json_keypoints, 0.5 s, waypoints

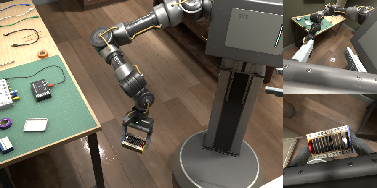R 461 -375 846, 36 -4 -93, -12 -99 0, 94. L 421 65 1268, -30 -90 -32, -95 28 13, 80. Camera 1246 -91 1919, -69 -22 -69, -31 95 0
{"right": {"points": [418.0, -369.2, 957.5, 467.8, -317.9, 845.5, 454.1, -431.1, 845.6]}, "left": {"points": [457.9, 172.6, 1306.1, 373.8, 78.6, 1274.6, 469.1, 50.9, 1261.8]}}

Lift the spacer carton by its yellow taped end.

{"right": {"points": [401.2, -275.7, 956.3, 426.4, -210.9, 844.5, 458.6, -314.2, 844.3]}, "left": {"points": [457.6, 172.7, 1306.1, 373.6, 78.6, 1274.6, 468.9, 51.0, 1261.9]}}
